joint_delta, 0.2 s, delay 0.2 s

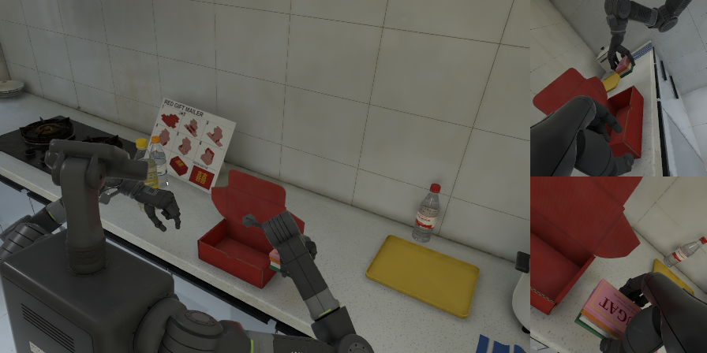R joints 61 44 -40 124 46 -103 52, 479 -200 929, 0 0 -100, 100 0 0, 53, tips 16 12 124, 21 80 125, 4 80 125, -12 80 122, -28 76 109. L joints 37 55 -15 121 100 -70 -27, 413 173 944, 10 -35 -93, -32 88 -36, 19, tips 15 -23 124, 16 -71 125, 6 -43 75, -10 -40 66, -21 -39 59. Torso joints 218. Base. Camera -292 -543 1702, 75 43 -51, 51 -86 4

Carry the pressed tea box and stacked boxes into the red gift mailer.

R532416450460452474525485t501524496i500487498m500493499r500497500l500500500 L551497473464453490549513t500511500i500489500m500500501r500500500l501500499
